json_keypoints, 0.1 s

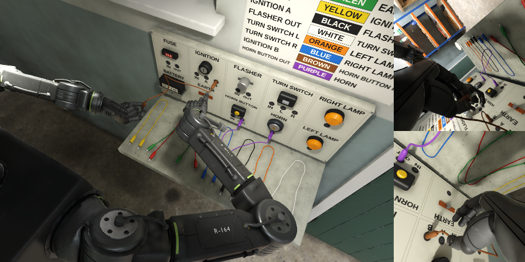R 564 -117 223, 98 18 1, -5 35 -93, 22, tips 12 23 104, 20 57 105, 6 57 105, -8 34 53, -18 33 47. L 425 32 237, 87 -42 -24, 47 84 25, 7, tips 13 -28 105, 20 -46 106, 6 -48 105, -9 -36 47, -18 -35 43. Base. Camera 82 -361 868, 47 27 -84, 49 -87 -1
{"right": {"points": [446.1, -138.3, 221.5, 565.3, -124.5, 242.2, 563.0, -109.6, 203.0], "thumb": [12.4, 22.7, 103.8], "index": [20.1, 57.1, 104.8], "middle": [5.6, 57.4, 104.6], "ring": [-8.5, 33.5, 53.0], "little": [-17.9, 32.9, 46.9]}, "left": {"points": [320.5, 81.8, 266.6, 431.8, 42.8, 240.5, 419.1, 20.2, 233.9], "thumb": [12.6, -27.8, 105.1], "index": [19.9, -46.3, 105.8], "middle": [5.6, -47.8, 105.1], "ring": [-8.9, -35.9, 47.1], "little": [-18.4, -35.1, 42.6]}, "base": [0.0, 0.0, 0.000]}

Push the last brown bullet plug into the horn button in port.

{"right": {"points": [406.6, -118.6, 248.0, 528.1, -116.2, 240.2, 518.5, -95.2, 206.0], "thumb": [12.4, 22.5, 104.9], "index": [20.2, 56.8, 104.9], "middle": [5.0, 56.1, 105.1], "ring": [-8.5, 34.1, 55.0], "little": [-18.3, 33.1, 49.1]}, "left": {"points": [320.9, 83.8, 256.8, 428.9, 39.7, 227.0, 418.9, 23.2, 221.8], "thumb": [14.3, -42.7, 100.1], "index": [18.1, -36.5, 101.9], "middle": [5.1, -42.4, 102.7], "ring": [-9.1, -36.1, 47.0], "little": [-18.0, -35.2, 42.5]}, "base": [-0.1, 0.0, 0.000]}
